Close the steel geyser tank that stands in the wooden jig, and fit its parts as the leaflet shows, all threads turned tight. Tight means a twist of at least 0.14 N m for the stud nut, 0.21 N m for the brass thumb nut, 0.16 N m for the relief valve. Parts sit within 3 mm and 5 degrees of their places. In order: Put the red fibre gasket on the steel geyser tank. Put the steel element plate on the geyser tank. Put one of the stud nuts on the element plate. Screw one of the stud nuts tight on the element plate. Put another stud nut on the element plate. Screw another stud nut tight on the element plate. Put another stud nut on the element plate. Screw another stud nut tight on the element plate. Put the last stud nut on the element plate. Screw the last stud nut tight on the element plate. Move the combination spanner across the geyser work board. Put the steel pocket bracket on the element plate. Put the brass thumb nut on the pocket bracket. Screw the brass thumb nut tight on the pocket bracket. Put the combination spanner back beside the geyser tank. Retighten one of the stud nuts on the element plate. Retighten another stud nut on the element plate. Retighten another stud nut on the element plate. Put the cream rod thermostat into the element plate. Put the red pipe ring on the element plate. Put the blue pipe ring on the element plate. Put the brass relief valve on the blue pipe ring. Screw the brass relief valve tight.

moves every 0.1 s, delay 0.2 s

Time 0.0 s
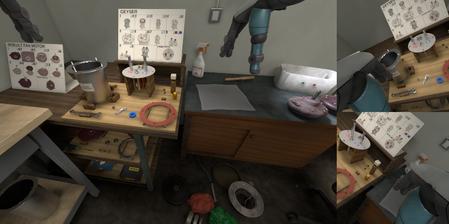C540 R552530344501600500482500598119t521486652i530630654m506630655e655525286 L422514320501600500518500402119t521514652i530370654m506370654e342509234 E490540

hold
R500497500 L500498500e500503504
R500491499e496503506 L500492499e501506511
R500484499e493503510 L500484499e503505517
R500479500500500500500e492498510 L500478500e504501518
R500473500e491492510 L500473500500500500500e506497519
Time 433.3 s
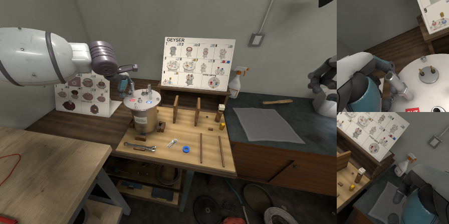C540 R619554331500600500498500600011t524536633i526580636m509554593e670529206 L447590388501600500517500401000t511455633i539430635m509445588e356518297 E511540

Lt512505500i490496500
Lt508501500i494500500
Lt504496499i498505499
Lt502492498i501508498
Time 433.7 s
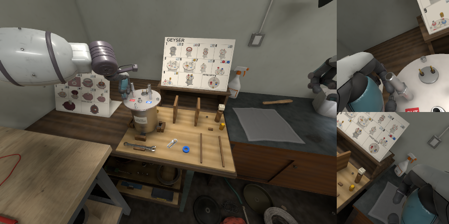C540 R619554331500600500498500600011t524536633i526580636m509554593e670529206 L447590388501600500517500401006t524461633i527424635m509445588e356518297 E511540

Lt500492498i501508498
Lt499494499
Lt498494498
Lt498493498i502506498
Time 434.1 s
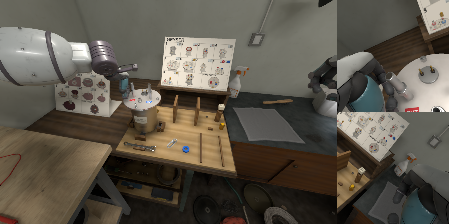C540 R619554331500600500498500600011t524536633i526580636m509554593e670529206 L447590388501600500517500401000t525458633i527429635m509445588e356518297 E511540

Lt497493498i503506498
Lt496492498i504507498
Lt497492498i504507498
Lt497491498i503508497
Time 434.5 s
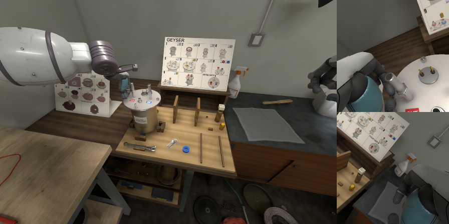C540 R619554331500600500498500600011t524536633i526580636m509554593e670529206 L447590388501600500517500401000t521456633i531430636m509445588e356518297 E511540

hold
Lt496496499i502502499
Lt496498499i503499500
Lt495500499i503497500
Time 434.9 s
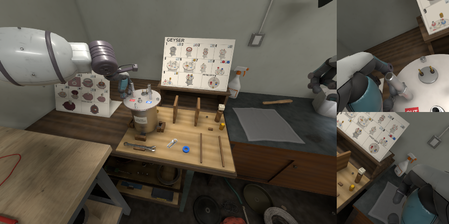C540 R619554331500600500498500600011t524536633i526580636m509554593e670529206 L447590388501600500517500401000t515454634i536434635m509445588e356518297 E511540

Lt498502499i503496500
Lt503506500i498494500
Lt509507500i492494500
Lt512506500i489495500
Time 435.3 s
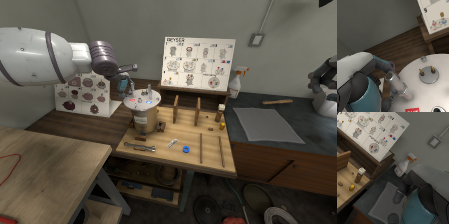C540 R619554331500600500498500600011t524536633i526580636m509554593e670529206 L447590388501600500517500401000t512456633i538429635m509445588e356518297 E511540

Lt509502500i491498500
Lt505498499i496503499
Lt502493499i499507499
Lt501492498i501508498
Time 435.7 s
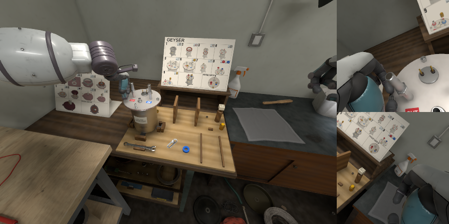C540 R619554331500600500498500600011t524536633i526580636m509554593e670529206 L447590388501600500517500401005t524460633i527426635m509445588e356518297 E511540

Lt500493499
Lt499494498i501505498
Lt498494498i502506498
Lt497493498i503506498
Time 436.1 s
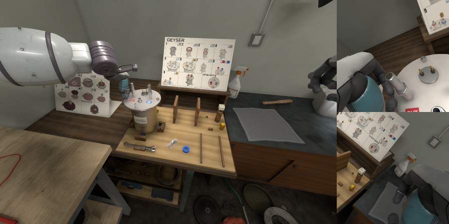C540 R619554331500600500498500600011t524536633i526580636m509554593e670529206 L447590388501600500517500401000t524457633i527429635m509445588e356518297 E511540

Lt497493498i504506498
Lt497492498i504507498
Lt497491498
Lt497491498i501507497
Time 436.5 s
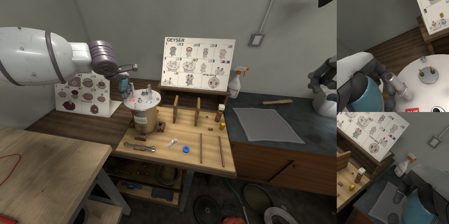C540 R619554331500600500498500600011t524536633i526580636m509554593e670529206 L447590388501600500517500401000t521456633i531430636m509445588e356518297 E511540

Li500507497
Lt497498499i503501499
Lt496500499i504497500
Lt496502499
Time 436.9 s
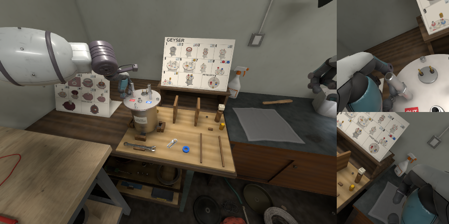C540 R619554331500600500498500600011t524536633i526580636m509554593e670529206 L447590388501600500517500401000t514454634i536435635m509445588e356518297 E511540

Lt500504499i500495500
Lt506506500i494494500
Lt512506500i490494500
Lt511504500i490496500
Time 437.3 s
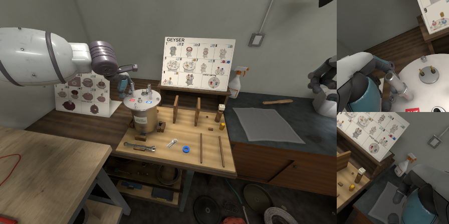C540 R619554331500600500498500600011t524536633i526580636m509554593e670529206 L447590388501600500517500401000t512456633i538429635m509445588e356518297 E511540

Lt507500499i494501499
Lt503495499i498505499
Lt502492499i501508499
Lt500492499i501507499
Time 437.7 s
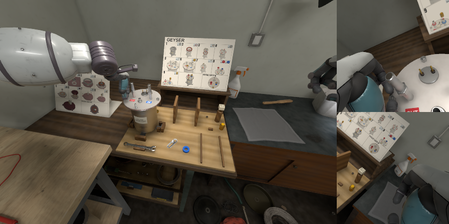C540 R619554331500600500498500600011t524536633i526580636m509554593e670529206 L447590388501600500517500401003t525459632i527427635m509445588e356518297 E511540

Lt499494499
Lt498494498i501505498
Lt497494497i502506497
Lt497493497i504506497
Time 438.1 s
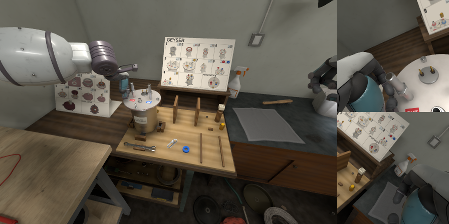C540 R619554331500600500498500600011t524536633i526580636m509554593e670529206 L447590388501600500517500401000t524457634i527429636m509445588e356518297 E511540

Lt496492497i504507497
Lt496492498i504508497
Lt497491498
Lt498491498i501507498
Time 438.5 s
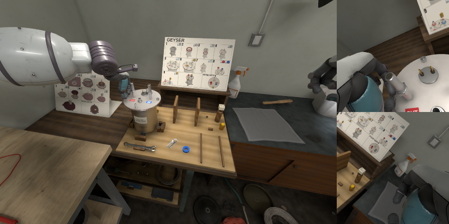C540 R619554331500600500498500600011t524536633i526580636m509554593e670529206 L447590388501600500517500401000t519456633i533431636m509445588e356518297 E511540

Lt497496499i502502500
Lt496499499i503499500
Lt495501499i503496500
Lt498503499i502495500
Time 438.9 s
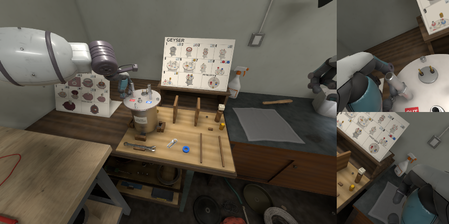C540 R619554331500600500498500600011t524536633i526580636m509554593e670529206 L447590388501600500517500401000t515454634i536434635m509445588e356518297 E511540

Lt504506500i497494500
Lt510507500i491494500
Lt512505500i489495500
Lt509501500i493499500
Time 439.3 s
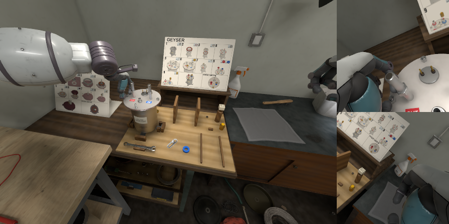C540 R619554331500600500498500600011t524536633i526580636m509554593e670529206 L447590388501600500517500401003t517459633i534426635m509445588e356518297 E511540

Lt505496499i497504499
Lt502492498i500508498
Lt501492498i501508498
Lt499494499
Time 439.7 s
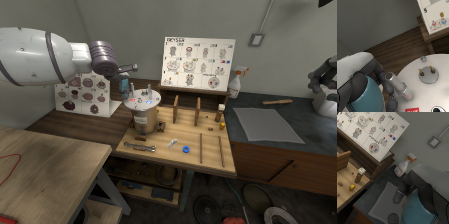C540 R619554331500600500498500600011t524536633i526580636m509554593e670529206 L447590388501600500517500401001t525458632i527429634m509445588e356518297 E511540

Lt498494498
Lt498494498i502506498
Lt497493498i503506498
Lt497492498i504506498
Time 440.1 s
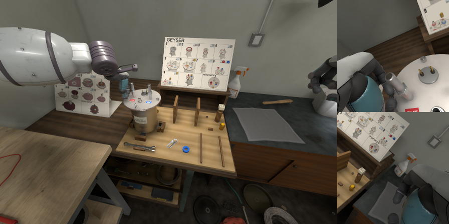C540 R619554331500600500498500600011t524536633i526580636m509554593e670529206 L447590388501600500517500401000t524457633i527429635m509445588e356518297 E511540

Lt496492498i503507498
Lt496491498i502507498
Li501508497
Lt499491497
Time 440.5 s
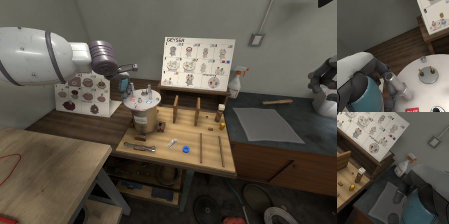C540 R619554331500600500498500600011t524536633i526580636m509554593e670529206 L447590388501600500517500401000t518455634i533432636m509445588e356518297 E511540

Lt500494498i500504498
Lt498498499i502499499
Lt496501499i503496500
Lt497502499i503495500
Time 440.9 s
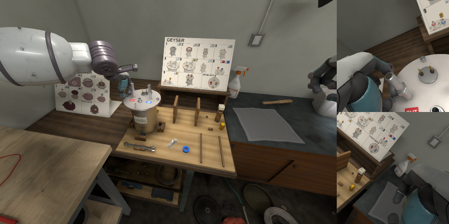C540 R619554331500600500498500600011t524536633i526580636m509554593e670529206 L447590388501600500517500401000t514454634i536435635m509445588e356518297 E511540

Lt502505499i499494500
Lt508507500i494494500
Lt511506500i490495500
Lt499499500i501500500
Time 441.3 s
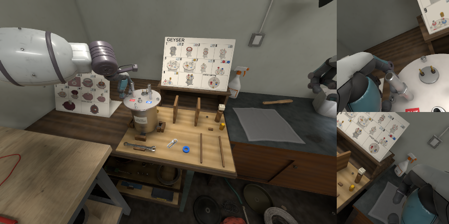C540 R619554331500600500498500600011t524536633i526580636m509554593e670529206 L447590388501600500517500401002t515458633i535427635m509445588e356518297 E511540

Lt501499500i500499500m500500503
Lt505501500i496497500m500500505
hold
Lt504495500i496503500
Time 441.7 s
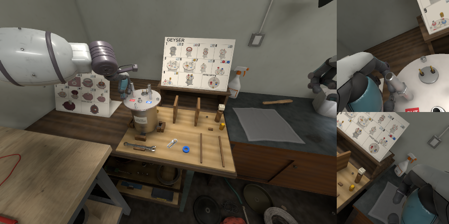C540 R619554331500600500498500600011t524536633i526580636m509554593e670529206 L447590388501600500517500401005t520460633i531424635m509446591e356518297 E511540

hold
Li499505500
Lt500501500i500505500
Li500505500
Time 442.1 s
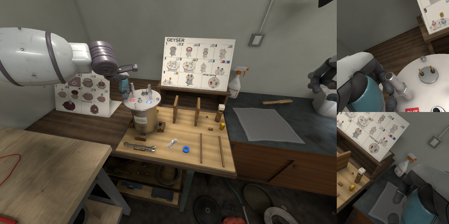C540 R619554331500600500498500600011t524536633i526580636m509554593e670529206 L447590388501600500517500401000t524457634i527427635m509445593e356518297 E511540

Lt500500499i500500499
Lt500497499i500501499m500500499
Lt500496499i500502499m500501496
Lt501495499i501503499
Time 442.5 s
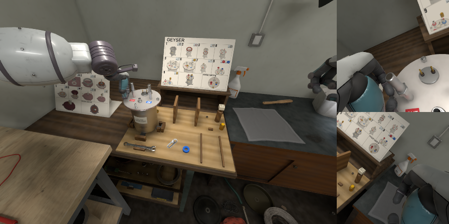C540 R619554331500600500498500600011t524536633i526580636m509554593e670529206 L447590388501600500517500401000t524458633i527429635m509445593e356518297 E511540

Lt501495498i501504498m500500496
Lm500500496
Lm500500496
Lt500497499i500503499m500500496
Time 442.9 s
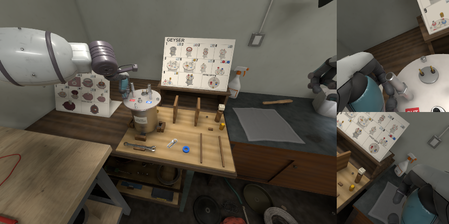C540 R619554331500600500498500600011t524536633i526580636m509554593e670529206 L447590388501600500517500401000t524457633i527429635m509446587e356518297 E511540

Li500502499m500500497
Lm500499499
Lm500499501
hold
hold
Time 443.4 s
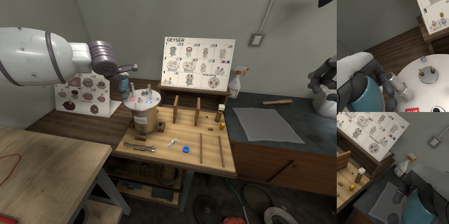C540 R619554331500600500498500600011t524536633i526580636m509554593e670529206 L447590388501600500517500401000t524457633i527429635m509445583e356518297 E511540

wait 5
Lt500498499m500500501
Lt500504500i501496500m500500503
Lt500505500i501495500m500500504
Li500496500m500500504
Li499498500
Lt501501500m500499502
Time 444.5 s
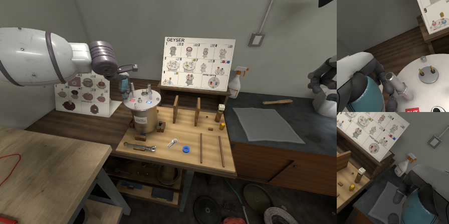C540 R619554331500600500498500600011t524536633i526580636m509554593e670529206 L447590388501600500517500401006t524461633i528425635m509445588e356518297 E511540

Lt501499500i499500500m500499502
Lt501497500i500503500
Lt501493499i501507499m500500502
Lt501491498i501509498
Lt499493498
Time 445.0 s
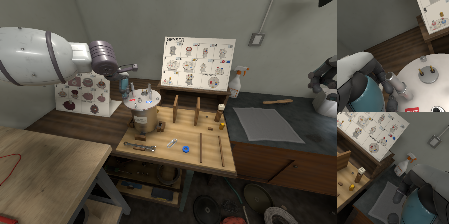C540 R619554331500600500498500600011t524536633i526580636m509554593e670529206 L447590388501600500517500401005t525460633i527426635m509444591e356518297 E511540

hold
Lt498494498i502505498m500500501
Lt498493498i503506498
Lt496493498i503506498
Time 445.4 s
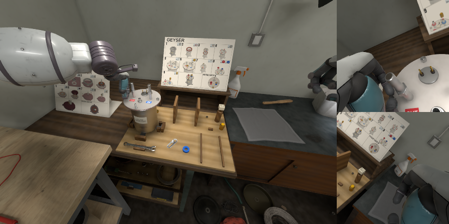C540 R619554331500600500498500600011t524536633i526580636m509554593e670529206 L447590388501600500517500401000t524457634i527429635m509444592e356518297 E511540

Lt496492498i503507498
Li503507497
Lt498492498i502508497
hold
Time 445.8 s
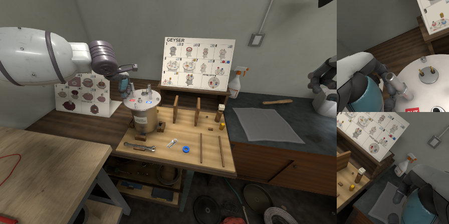C540 R619554331500600500498500600011t524536633i526580636m509554593e670529206 L447590388501600500517500401000t519455634i533431636m509444593e356518297 E511540

Lt496498499i501501499
Lt495500499i503498499
Lt495501499i504497499
Lt499504500i501495500
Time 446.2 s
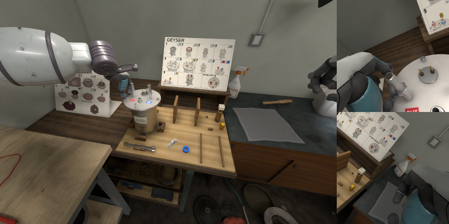C540 R619554331500600500498500600011t524536633i526580636m509554593e670529206 L447590388501600500517500401000t514454634i536433635m509444593e356518297 E511540

Lt505506500i495495500
Lt510506500i491495501
Lt511504500i491496501
Lt507500500i494500500
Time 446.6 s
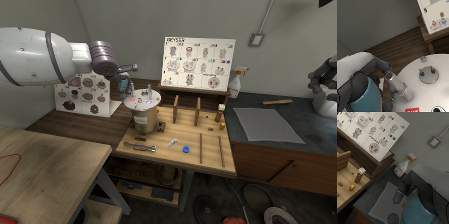C540 R619554331500600500498500600011t524536633i526580636m509554593e670529206 L447590388501600500517500401003t516459634i534427635m509444593e356518297 E511540

Lt504495499i498504499
Lt502492498i501508498
Lt500492498i501508498
hold
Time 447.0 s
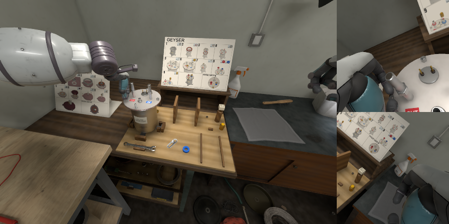C540 R619554331500600500498500600011t524536633i526580636m509554593e670529206 L447590388501600500517500401001t525458633i527429635m509444593e356518297 E511540

Lt498493498i501506498
Li502506498
Lt497493497i503507497
Lt497492497i504507497
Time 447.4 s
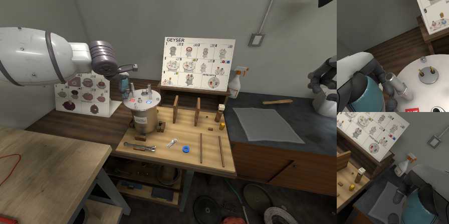C540 R619554331500600500498500600011t524536633i526580636m509554593e670529206 L447590388501600500517500401000t523457634i528429636m509444593e356518297 E511540

Lt496491497i503507497
Lt497491498i502507498
Li501507497
Lt496497500i502503499
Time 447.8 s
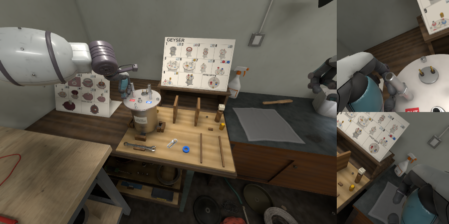C540 R619554331500600500498500600011t524536633i526580636m509554593e670529206 L447590388501600500517500401000t519455634i533431636m509444593e356518297 E511540

Lt495499499i503500499
Lt494502499i505496500
Lt497503500i503496500
Lt502505500i497495500
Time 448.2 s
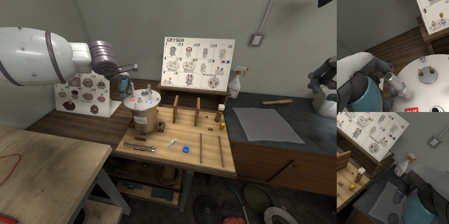C540 R619554331500600500498500600011t524536633i526580636m509554593e670529206 L447590388501600500517500401000t513454633i537432635m509444593e356518297 E511540

Lt508506500i492494500
Lt511505500i489495500
Lt509502500i492498500
Lt505497499i497503499
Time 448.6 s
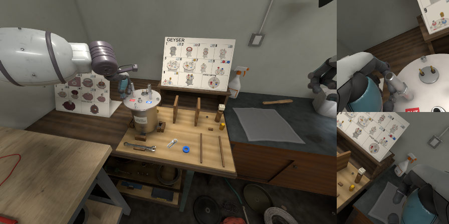C540 R619554331500600500498500600011t524536633i526580636m509554593e670529206 L447590388501600500517500401005t518460633i532426635m509444593e356518297 E511540

Lt502493499i500507499
Lt501491498i501509498
Lt500494499
Lt499494498
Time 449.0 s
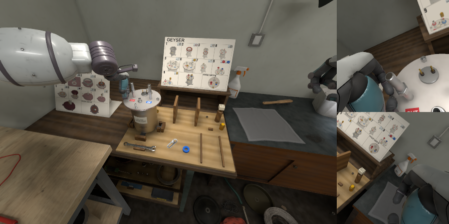C540 R619554331500600500498500600011t524536633i526580636m509554593e670529206 L447590388501600500517500401000t525457633i527429635m509444593e356518297 E511540

Li502506498
Lt498494498
Lt498494498i503506497
Lt497494498i503506497
Lt497493498i502507497
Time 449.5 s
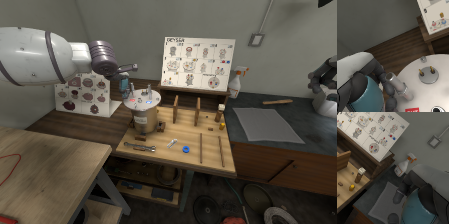C540 R619554331500600500498500600011t524536633i526580636m509554593e670529206 L447590388501600500517500401000t524457634i528429636m509444593e356518297 E511540

Lt497493498i501507497
hold
Lt496500499i502500499
Lt495503499i503497499
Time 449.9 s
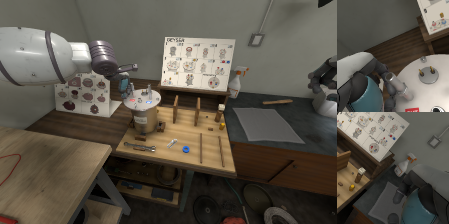C540 R619554331500600500498500600011t524536633i526580636m509554593e670529206 L447590388501600500517500401000t520456634i532430636m509444593e356518297 E511540

hold
Lt500504500i500496500
Lt505504500i496496500
Lt508503500i493497500
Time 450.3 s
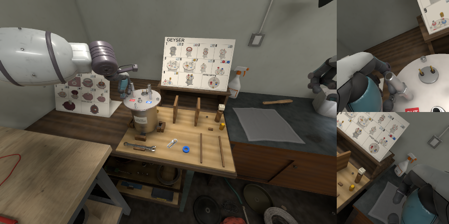C540 R619554331500600500498500600011t524536633i526580636m509554593e670529206 L447590388501600500517500401002t515458633i535428635m509444593e356518297 E511540

Lt508502500i494498500
Lt505498500i497502500
Lt502494499i499506499
Lt501491499i500508499
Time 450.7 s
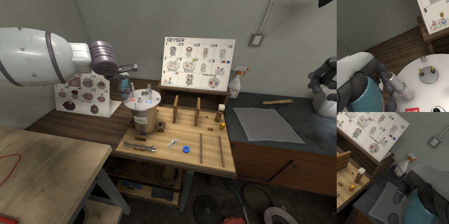C540 R619554331500600500498500600011t524536633i526580636m509554593e670529206 L447590388501600500517500401007t524462633i528424635m509444593e356518297 E511540

Lt500493499i501507499
Lt499494499
hold
Li501506497
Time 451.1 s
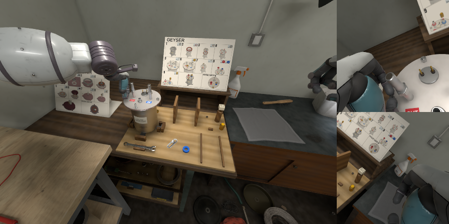C540 R619554331500600500498500600011t524536633i526580636m509554593e670529206 L447590388501600500517500401000t525457634i527429636m509444593e356518297 E511540

Lt499495498
hold
Li502506497
Lt498494498
hold
Lt498500499i501500499
Lt498503499i501497499
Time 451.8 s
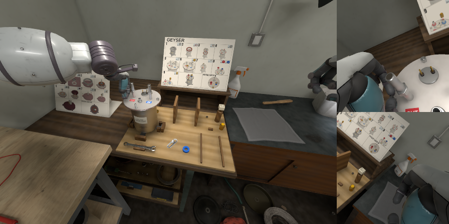C540 R619554331500600500498500600011t524536633i526580636m509554593e670529206 L447590388501600500517500401000t523456634i529429636m509444593e356518297 E511540

Lt498505500i501495500
Lt499505500i500496500
Lt501503500i499498500
Lt503502500i497499500
